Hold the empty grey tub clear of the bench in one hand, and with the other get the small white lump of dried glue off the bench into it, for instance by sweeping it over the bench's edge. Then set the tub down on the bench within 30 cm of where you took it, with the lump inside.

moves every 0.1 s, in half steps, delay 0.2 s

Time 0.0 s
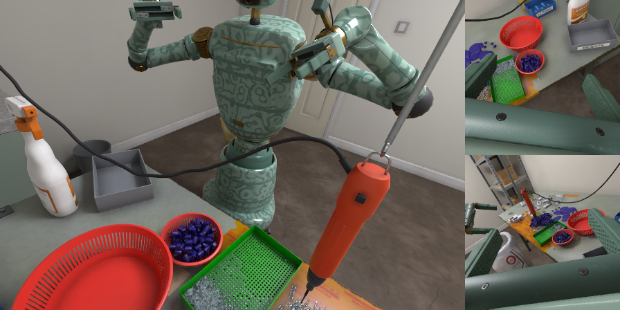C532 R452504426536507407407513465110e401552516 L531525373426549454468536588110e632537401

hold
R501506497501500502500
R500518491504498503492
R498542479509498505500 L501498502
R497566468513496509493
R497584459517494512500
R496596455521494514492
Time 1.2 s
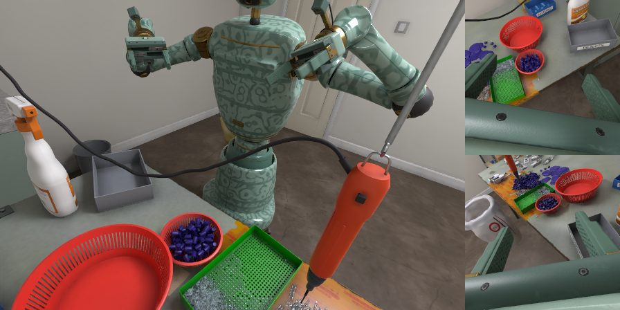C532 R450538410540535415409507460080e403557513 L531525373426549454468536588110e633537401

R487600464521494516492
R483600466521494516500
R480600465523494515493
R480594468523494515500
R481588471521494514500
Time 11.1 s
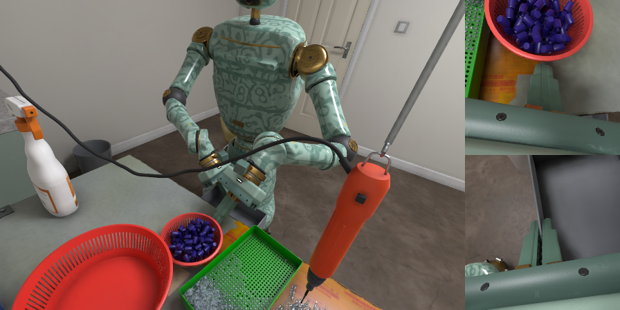C532 R517623379559570459443500418003e451576465 L501604337446570453434500575000e594578396

L500500500
L499504498
L499506498
L497506499
L497506499
L496506497
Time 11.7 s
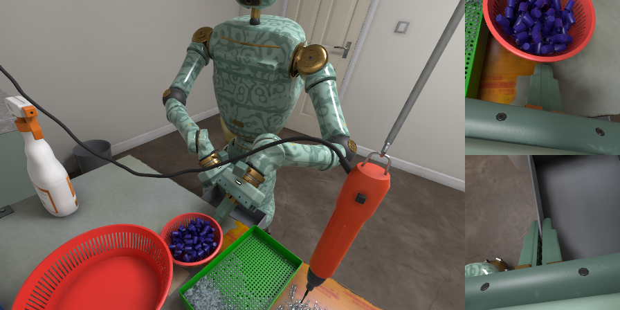C532 R517623379559570459443500418003e451576465 L501605337446570453434500575000e594579396

L496506497
L497506499
L500498500
hold
hold
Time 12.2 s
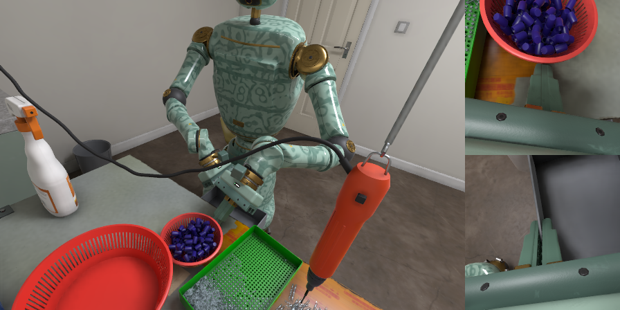C532 R517623379559570459443500418003e451576465 L500606336446569452434500575000e593579397

hold
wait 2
L503498505
L508498512
L516498519
L521498523
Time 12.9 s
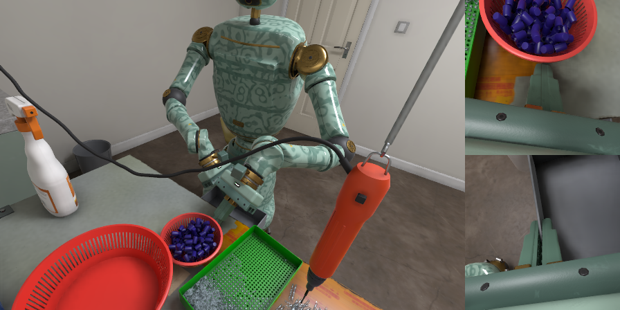C532 R517623379559570459443500418003e451576465 L501606337446570453434500575000e593579397

L521498523
L521500525
L521500525
L520498526
L520498526
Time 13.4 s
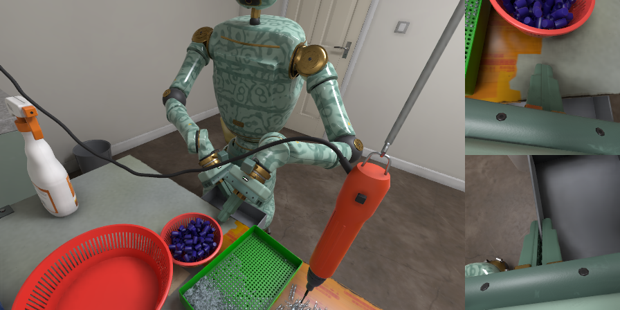C532 R517623379559570459443500418003e451576465 L506606343446570452434500575000e600578399

L520500523
L521500525
L521500523e522498513
L512498514
hold
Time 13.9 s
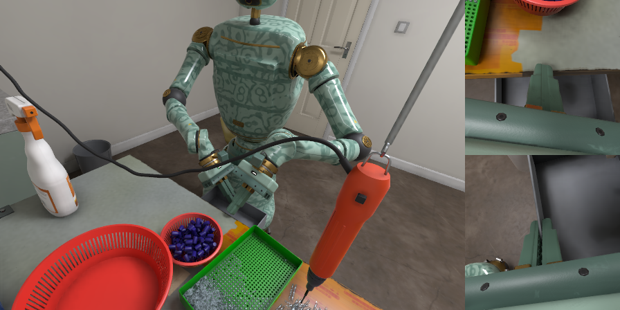C532 R517623379559570459443500418003e451576465 L512606349446570452434500575000e608577402

hold
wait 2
R499500512 L505488497
R496500524 L513472491
R494500543 L527450482
R493498557 L541432475500500500540
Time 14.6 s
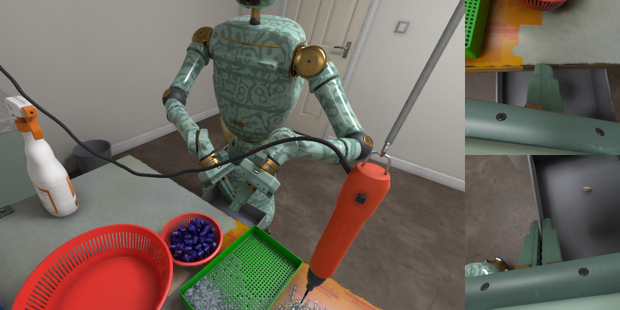C532 R516624381559570459443500418003e449577467 L514604350446570452434500575000e611575402

R487482560 L556426468
R483464555 L565428465500502500540e552428492
R477440543 L567434464500502500540
R473420531 L564446466502500499540
R470410524 L547460474500500500518
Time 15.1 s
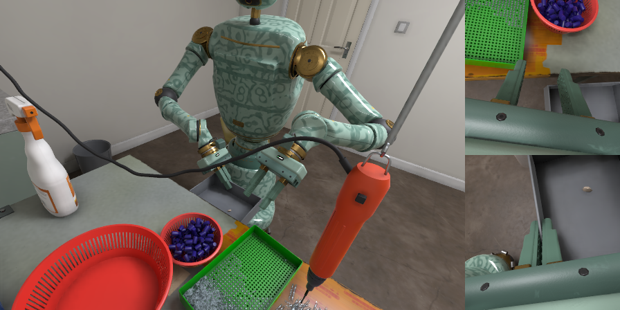C532 R513620394559570459443499418003e439579475 L526588343446569453434500575041e621561399

R470410520 L529476486
R462414514 L513488494
R453420508 L504496498
R433434495500506500500
R417452481499512498500
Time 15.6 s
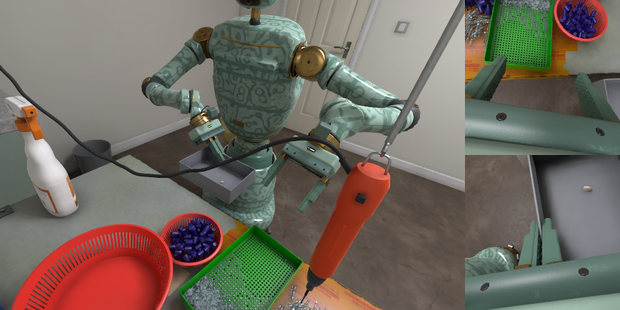C532 R503596401559570459443500418003e423567478 L537578337446569453434500575088e628548400

R408472468499514498500
R403488461498516501500
R404496459498516501500
R406500455500514500500
R411506451500512500500
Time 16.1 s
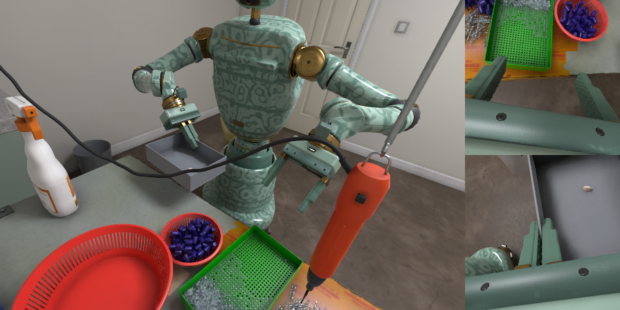C532 R482587394554570453435500424003e417562482 L537578337446570453434500575088e629548400

R417512445498510501500
R432520449498506501500
R447526457498504501500
R467534469
R482540482
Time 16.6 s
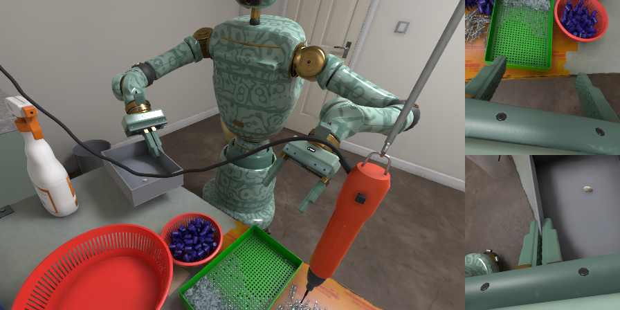C532 R458590380550570449428501430003e417559479 L537578337446570453434500575088e628548400

R494540492
R498530496
R500522500
R500514500
hold
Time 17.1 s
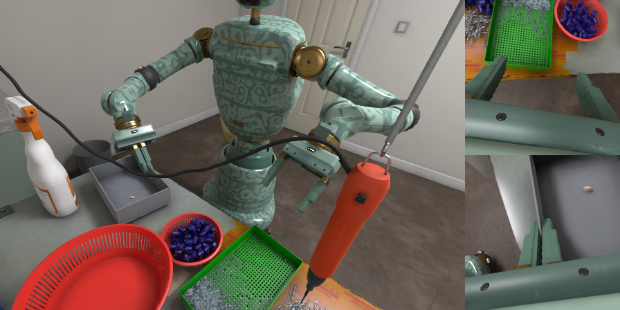C532 R453600375549570448427500431003e421561476 L537578337446570453434500575088e628548400

R501500502
hold
hold
R500500500500500500530
hold
hold
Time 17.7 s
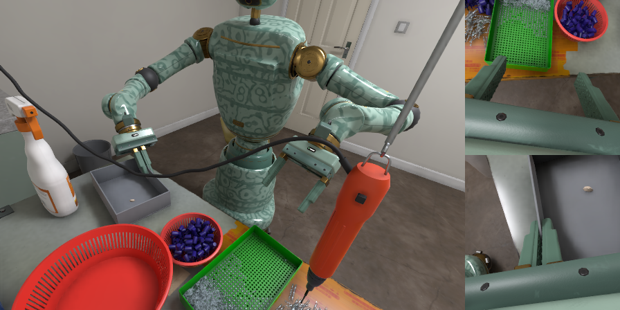C532 R453602375549570448427500431003e421562476 L537578337446570453434500575088e628548400

hold
R501496502
R498488505
R492478511500500500507
R484460517
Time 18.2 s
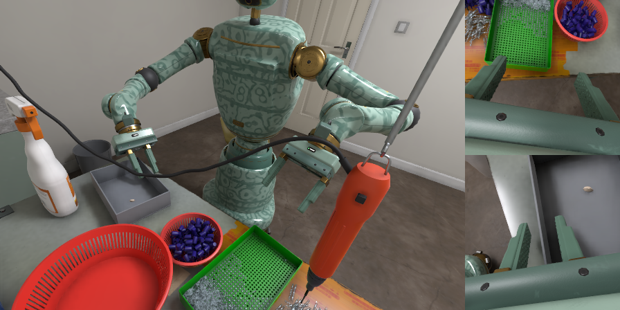C532 R453601376549570448427500431033e421562476 L537578337446570453434500575088e628548400

R478444524500500500515e475484521
R474440533
R469440545500500500524
R460446560
R456454573499500498518
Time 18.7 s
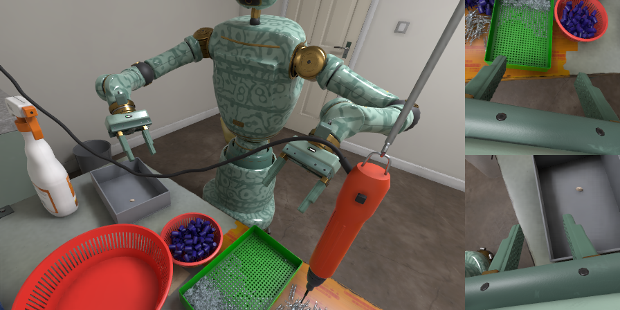C532 R447589382549570448427500431064e415558481 L537578337446570453434500575088e628548400

R460462571
R466468562502498499505
R475476544
R485486528500500500500
R495494512
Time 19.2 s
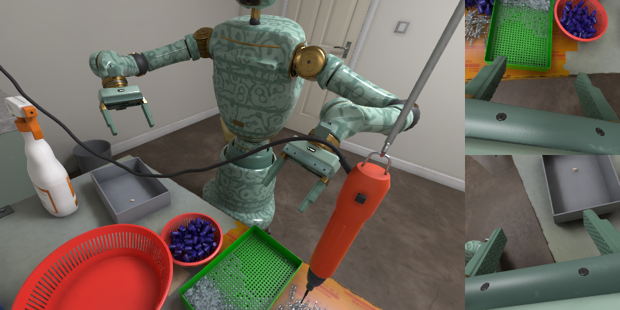C532 R437578399549570448427500432099e405553498 L537578337446569453434500575088e628548400

R499498503
hold
hold
hold
hold
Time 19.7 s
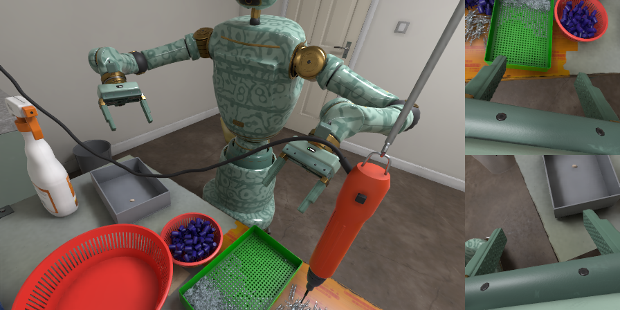C532 R435577402549570448427500432099e404552501 L537578337446570453434500575088e628548400

hold
R501498502
hold
hold
hold
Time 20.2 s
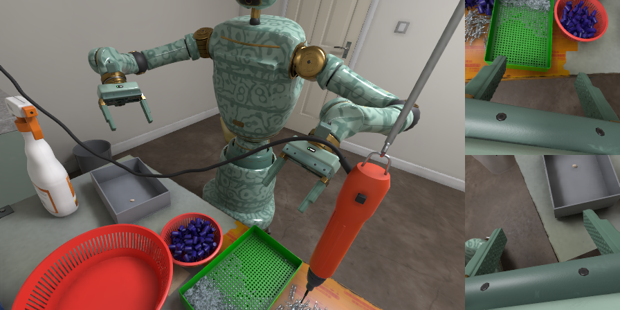C532 R435577402549570448427500432099e404552501 L537578337446570453434500575088e628548400

done
